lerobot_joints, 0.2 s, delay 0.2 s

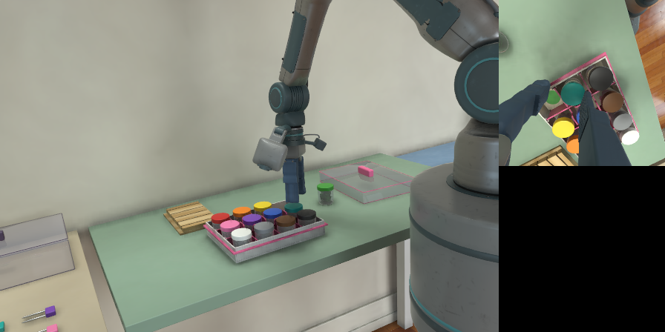R joints -11 40 116 13 27 -40, 486 119 83, -7 9 -99, -63 77 12, 53. Torso joints 207. Base. Camera -383 721 482, 84 -47 -28, -51 -85 -10
{"j1.pos": -11.4, "j2.pos": 40.2, "j3.pos": 115.9, "j4.pos": 13.4, "j5.pos": 27.5, "j6.pos": -40.2, "grip.pos": 59, "t1.pos": 206.9, "forward.pos": 0.0, "left.pos": 0.0, "turn_left.pos": 0.0}

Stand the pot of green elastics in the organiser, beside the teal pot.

{"j1.pos": -0.8, "j2.pos": 40.9, "j3.pos": 110.9, "j4.pos": 10.5, "j5.pos": 32.6, "j6.pos": -46.3, "grip.pos": 59, "t1.pos": 206.9, "forward.pos": 0.1, "left.pos": 0.0, "turn_left.pos": 0.0}
